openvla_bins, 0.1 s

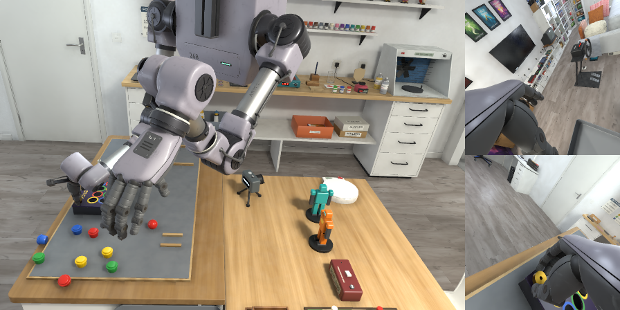R -564 161 1222, -7 87 49, -46 -46 76, 21, tips 15 28 124, 22 64 126, 5 65 124, -12 43 57, -28 40 51. L -157 87 566, -7 87 48, 58 -36 73, 96, tips 15 12 123, 26 -105 124, 5 -106 125, -16 -106 122, -40 -102 103. Base. Camera 1723, 7 -87 -48

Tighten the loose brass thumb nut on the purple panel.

128 128 128 130 92 108 60 128 127 128 128 128 128 128 128 128 128 128 128 128 128 128 128 128 128 128 128 128 255 128 128 128 128 128 128 128 128 128 128 128 128 128 128 128 128 128 128
